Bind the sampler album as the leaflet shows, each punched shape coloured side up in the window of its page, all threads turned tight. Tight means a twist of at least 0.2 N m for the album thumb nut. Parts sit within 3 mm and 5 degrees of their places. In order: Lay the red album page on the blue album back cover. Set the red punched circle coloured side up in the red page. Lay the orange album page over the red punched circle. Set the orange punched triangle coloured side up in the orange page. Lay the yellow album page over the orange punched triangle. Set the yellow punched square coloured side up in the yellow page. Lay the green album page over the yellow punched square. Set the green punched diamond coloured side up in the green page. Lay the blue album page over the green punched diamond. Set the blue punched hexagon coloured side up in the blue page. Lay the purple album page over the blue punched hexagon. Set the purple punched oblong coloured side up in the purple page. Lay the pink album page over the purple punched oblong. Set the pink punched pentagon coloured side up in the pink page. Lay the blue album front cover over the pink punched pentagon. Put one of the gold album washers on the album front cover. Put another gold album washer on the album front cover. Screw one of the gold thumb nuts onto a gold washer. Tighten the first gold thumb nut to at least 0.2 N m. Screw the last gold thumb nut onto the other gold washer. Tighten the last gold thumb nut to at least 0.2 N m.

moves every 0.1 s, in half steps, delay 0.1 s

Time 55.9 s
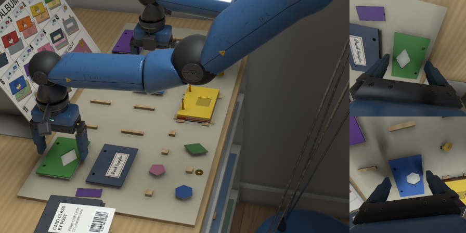C538 R487721588500600500597500477094e567669584 L437723504500600500403500523094e514651489

L500510502500500500500
L500502500
hold
L502500500500500500496
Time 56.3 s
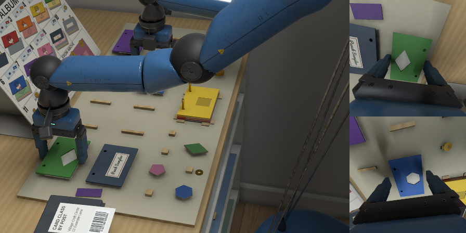C538 R487721588500600500597500477094e567669584 L437726504500600500403500523089e514650490

hold
L500498500500500500493
hold
hold
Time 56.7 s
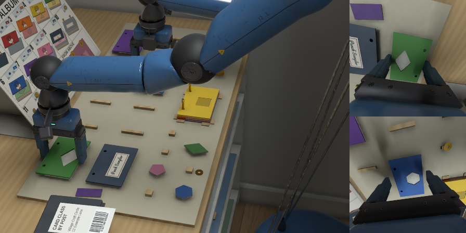C538 R487721588500600500597500477094e567669584 L437726504500600500403500523083e514650490

hold
L502486501
L509470504500500500490
L529450518
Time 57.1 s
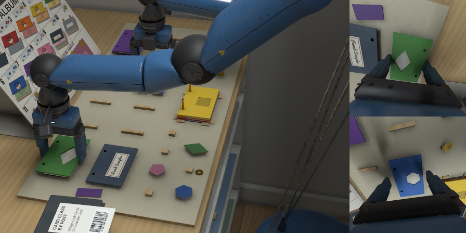C538 R487721588500600500597500477094e567669584 L437723504500600500403500523083e514651490

L553440533
L582458551
L605482562
L614496568
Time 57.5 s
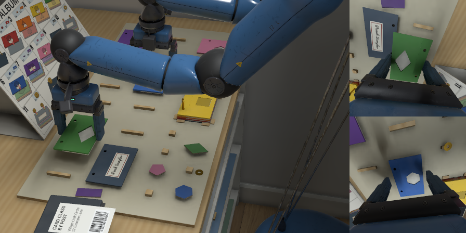C538 R487721588500600500597500477094e567669584 L450714513499600500403499523083e525660491

L617500569
L617500571
L617500571
L617502571
